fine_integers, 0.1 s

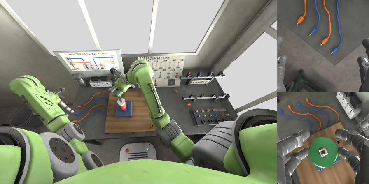R 444 112 351, 27 58 -77, 91 -43 -1, 41, tips 19 -29 147, 18 29 146, -18 32 147, -18 -33 147. L 407 472 221, 4 -5 -100, -75 -66 0, 126, tips 18 74 147, 18 -74 147, -18 -74 147, -18 74 147. Base. Camera 102 -2 837, 53 -4 -85, -7 -100 0
44412,11193,35114,-22388,-14176,-8031,4135,1876,-2873,14674,1842,2862,14645,-1842,3235,14702,-1842,-3250,14701,40677,47212,22134,28359,-12873,889,12610,1842,7400,14657,1842,-7408,14653,-1842,-7408,14653,-1842,7408,14653,0,0,0

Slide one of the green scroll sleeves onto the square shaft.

44310,11116,34349,-22387,-14178,-8031,4165,1872,-2896,14679,1842,2913,14647,-1842,935,14001,-1842,-850,14001,40659,47193,22145,28354,-12870,895,12610,1842,7400,14657,1842,-7408,14653,-1842,-7408,14653,-1842,7408,14653,-4,20,1
